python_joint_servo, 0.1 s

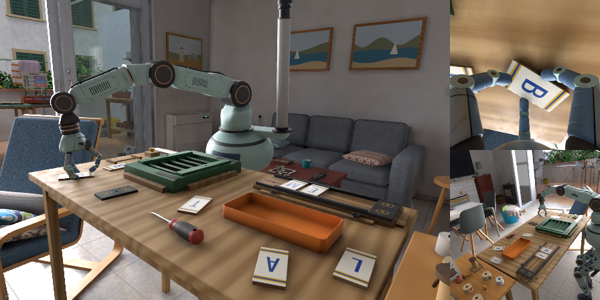R joints 28 66 41 6 75 7, 557 -301 9, -12 10 -99, 79 -60 -16, 55, tips 0 -31 132, 33 18 138, -33 17 138. Torso joints 253. Base. Camera 1191 591 319, -87 -45 -21, -47 88 3
arm.servo_j([0.486, 1.148, 0.710, 0.110, 1.303, 0.124])
arm.gripper.move(0.055)
arm.move_thumb(0.000, -0.031, 0.132)
arm.move_index(0.033, 0.018, 0.138)
arm.move_middle(-0.033, 0.017, 0.138)
torso.move(0.253)
base.move(0.000, 0.000, 0.000)

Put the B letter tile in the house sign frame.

arm.servo_j([0.486, 1.155, 0.703, 0.112, 1.311, 0.124])
arm.gripper.move(0.040)
arm.move_thumb(0.000, -0.032, 0.135)
arm.move_index(0.025, 0.015, 0.136)
arm.move_middle(-0.025, 0.014, 0.136)
